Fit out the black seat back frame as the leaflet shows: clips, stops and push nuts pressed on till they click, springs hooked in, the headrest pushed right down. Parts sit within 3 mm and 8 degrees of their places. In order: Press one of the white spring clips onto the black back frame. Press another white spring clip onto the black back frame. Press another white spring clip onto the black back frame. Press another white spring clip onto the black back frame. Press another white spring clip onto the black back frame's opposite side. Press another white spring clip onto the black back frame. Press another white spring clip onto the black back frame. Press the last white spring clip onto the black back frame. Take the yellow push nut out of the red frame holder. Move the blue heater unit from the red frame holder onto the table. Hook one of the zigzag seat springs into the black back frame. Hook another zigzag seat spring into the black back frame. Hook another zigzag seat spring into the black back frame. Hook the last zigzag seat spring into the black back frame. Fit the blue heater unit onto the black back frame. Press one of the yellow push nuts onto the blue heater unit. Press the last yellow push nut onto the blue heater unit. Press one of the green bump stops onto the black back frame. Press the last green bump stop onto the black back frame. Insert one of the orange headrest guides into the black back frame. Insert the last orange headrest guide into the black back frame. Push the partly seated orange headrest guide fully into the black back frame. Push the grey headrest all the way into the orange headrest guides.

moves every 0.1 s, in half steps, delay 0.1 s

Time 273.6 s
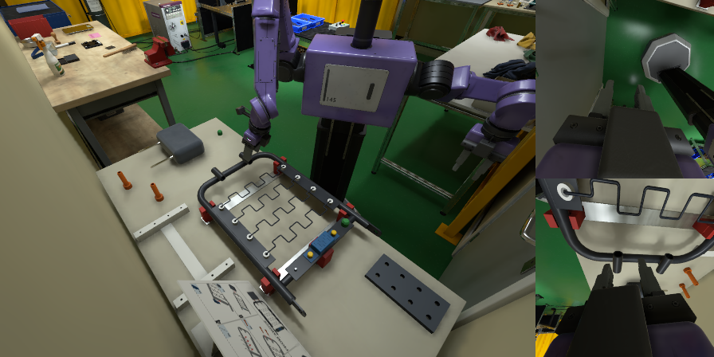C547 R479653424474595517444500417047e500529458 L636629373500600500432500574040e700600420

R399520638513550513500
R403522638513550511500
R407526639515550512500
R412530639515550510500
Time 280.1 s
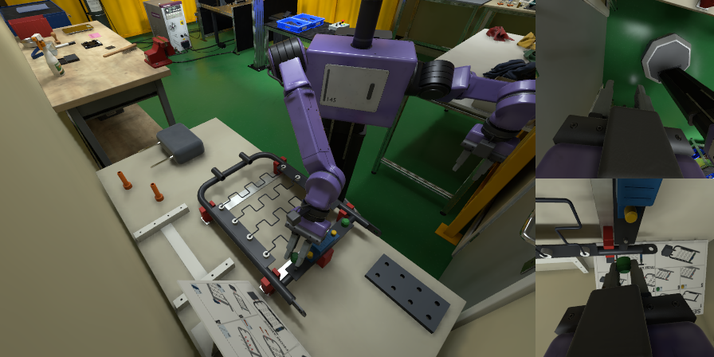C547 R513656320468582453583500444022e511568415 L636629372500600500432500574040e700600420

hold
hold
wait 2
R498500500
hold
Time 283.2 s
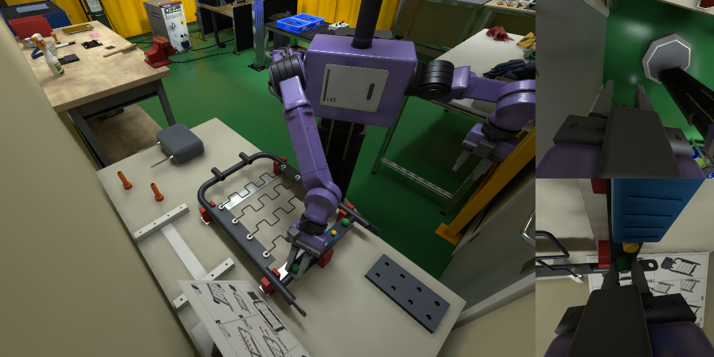C547 R514667318469582452584500445046e511576412 L636629372500600500432500574040e700600420

R500502500500500500500
R500498502
R505486509
R508470521500502500500
R497454544504512496500
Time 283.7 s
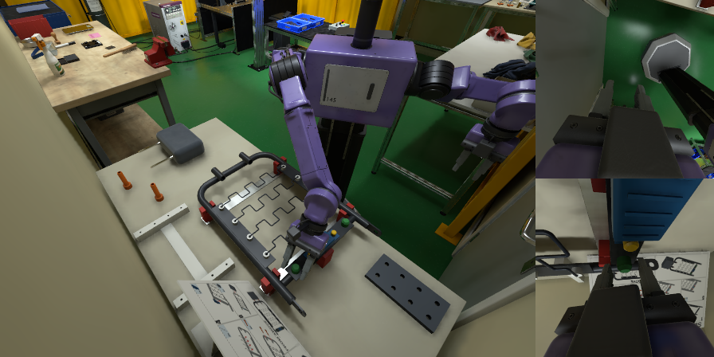C547 R514667318469582453584500445046e512576412 L636629372500600500432500574040e700600420

R481444568507526495500
R452448587513546489500
R429458597516562484500
R413472599518572480500
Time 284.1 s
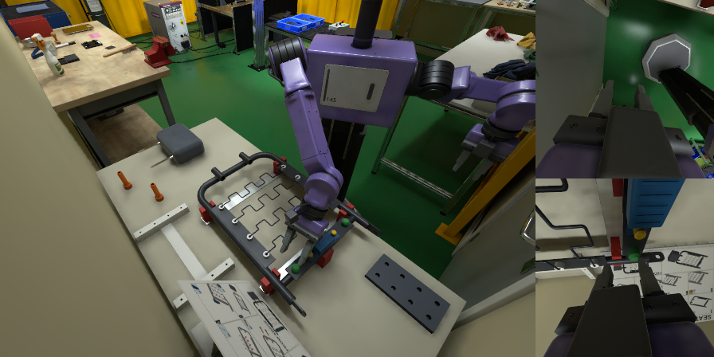C547 R512659327466584458577500436046e511565416 L636629372500600500432500574040e700600420

R407480599518578478500
R405488598517578476500
R405490596515578473500
R406492592511578473500
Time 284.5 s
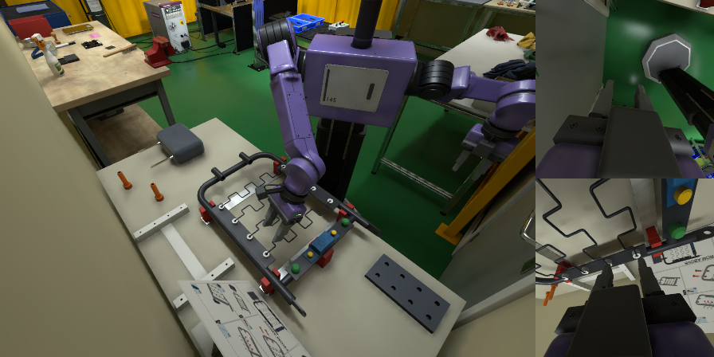C547 R497655343464591481545499410046e503557421 L636629372500600500432500574040e700600420

R404494590507578473500
R404496588503580472500
R402498584501580470506e414486551
R403500582497578472500e413490557
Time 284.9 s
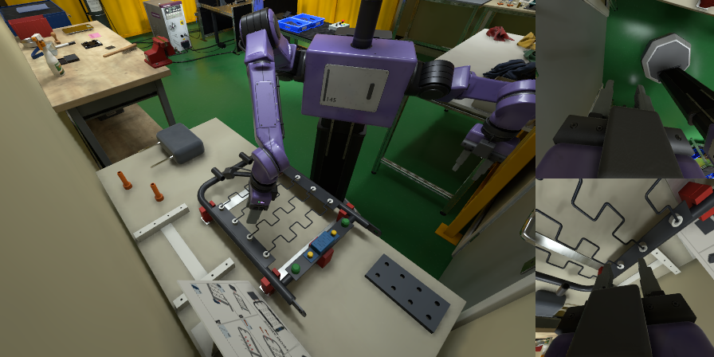C547 R482654358474597499502499400046e492553427 L636629372500600500432500574040e700600420

R403500580495578471500
R403502578491578473500
R403502574489578475500
R402502572486576476500
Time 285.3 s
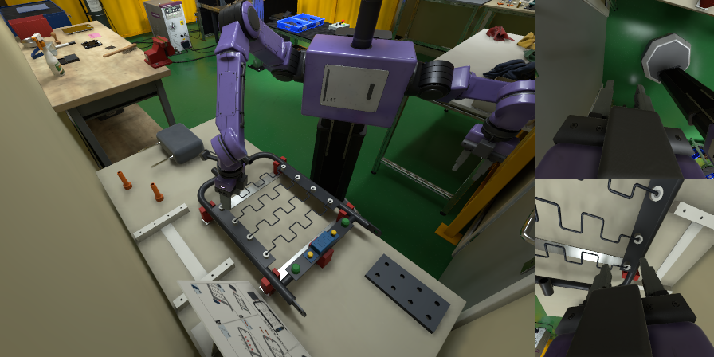C547 R466654371491600503459500409052e478551437 L636629372500600500432500574040e700600420

R400504570484576478500
R398504567480576482500
R396506565478576483500
R395508563477576485500
